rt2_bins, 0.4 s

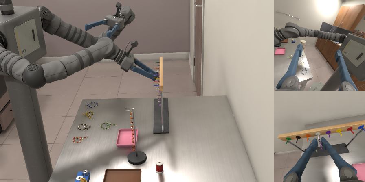R 782 -49 197, 80 21 -56, 26 -97 0, 12. L 452 103 348, -27 -96 -7, -95 25 17, 124. Camera 1223 -1487 871, -31 84 -44, 95 32 -6

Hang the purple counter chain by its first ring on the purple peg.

0 133 129 128 128 128 128 230 128 128 128 128 128 128 0
